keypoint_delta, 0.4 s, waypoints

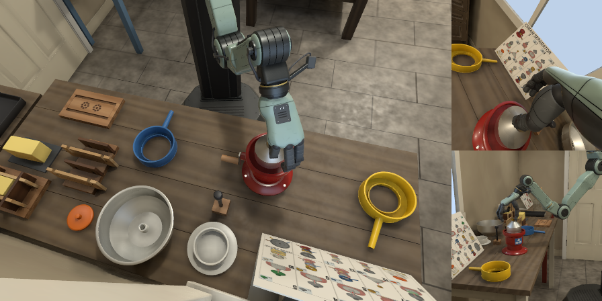R 112 618 325, 0 100 0, 21 0 -98, 67, tips 25 14 149, 31 101 150, 8 101 150, -13 48 79. Base. Camera 847, -6 88 46, 100 6 0

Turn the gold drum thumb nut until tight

R511501512498500505500500495t490495500i500500500m500500500r500500500 B500500499
